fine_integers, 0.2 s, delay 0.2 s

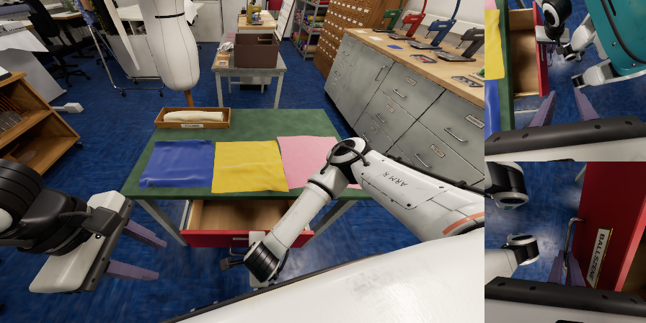R 262 -96 637, 23 -8 -97, 94 -24 24, 10. L 259 142 898, -10 -25 -96, -98 20 5, 46. Base. Head -14 49. Camera 146 -19 1290, 64 -16 -75, -25 -97 0
26212,-9600,63688,23133,17972,2024,993,25867,14234,89846,18380,-22380,1907,4622,0,0,0,-2499,8514

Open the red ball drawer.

21130,-8088,63485,24261,18537,933,0,25870,14215,89829,18380,-22380,1908,4622,18,2,0,-2504,8503
